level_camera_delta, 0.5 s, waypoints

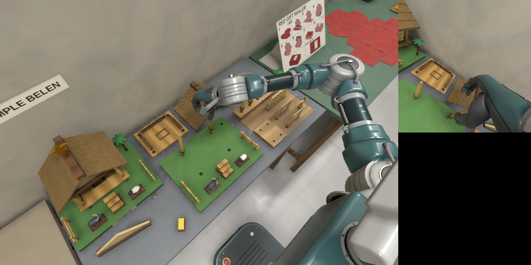R 2 660 483, -3 100 0, -66 -2 75, 49, tips 15 15 125, 24 79 126, 6 79 125, -10 40 66, -21 39 60. Base. Camera 897, -2 86 51, 100 2 0

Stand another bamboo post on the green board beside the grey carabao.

R656503626500500498499t500500500i500500500m500500500r500499500l500500500 B500500500
